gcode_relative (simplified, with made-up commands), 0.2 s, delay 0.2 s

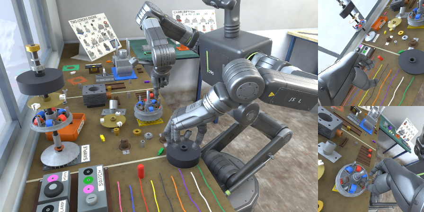R 410 -13 123, 0 0 -100, -36 -93 0, 12, tips 15 28 124, 15 66 126, 7 43 74, -10 41 66, -21 39 60. L 506 369 175, 0 0 -100, -77 64 0, 34, tips 15 -22 125, 24 -71 126, 6 -71 125, -10 -41 66, -21 -39 60. Base. Camera 779 758 555, -39 -78 -50, -90 44 1

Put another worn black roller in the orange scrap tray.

T1 G91 G1 X0.1 Y1.3 Z-0.4 A0.1 B0.1 C-1.5 S11.5
